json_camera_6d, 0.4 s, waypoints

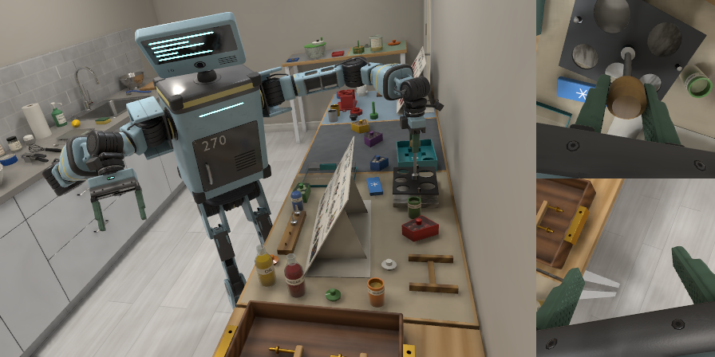R -361 104 1005, 30 93 -22, -95 26 -17, 90. L 508 -111 1412, 16 86 48, -8 49 -87, 32. Base. Camera 1682, -17 -87 -45
{"right": {"position": [-0.361, 0.104, 1.005], "rotation": [0.101, -0.258, -0.961, -0.950, 0.262, -0.170], "gripper": 0.090}, "left": {"position": [0.508, -0.111, 1.412], "rotation": [0.985, -0.099, -0.144, -0.077, 0.494, -0.866], "gripper": 0.032}, "base": [0.000, 0.000, 0.000]}

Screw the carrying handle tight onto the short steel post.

{"right": {"position": [-0.360, 0.105, 1.004], "rotation": [0.101, -0.257, -0.961, -0.950, 0.262, -0.170], "gripper": 0.090}, "left": {"position": [0.511, -0.109, 1.410], "rotation": [0.908, 0.064, -0.414, -0.388, 0.504, -0.772], "gripper": 0.029}, "base": [0.000, 0.000, -0.001]}
